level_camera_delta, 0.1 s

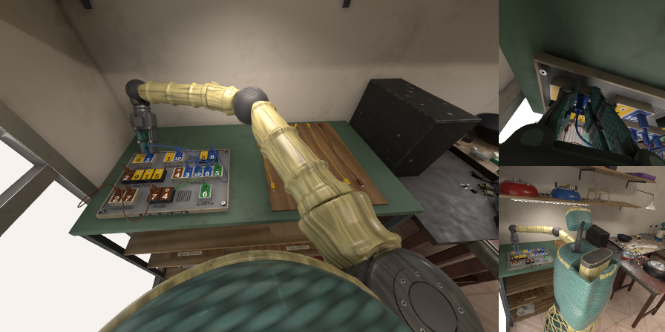R -431 465 551, 5 84 -54, 100 0 8, 22. Base. Head -22 46. Camera 528, 0 72 69, 100 0 0

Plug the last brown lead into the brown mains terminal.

R500495502 B500500500 E501500
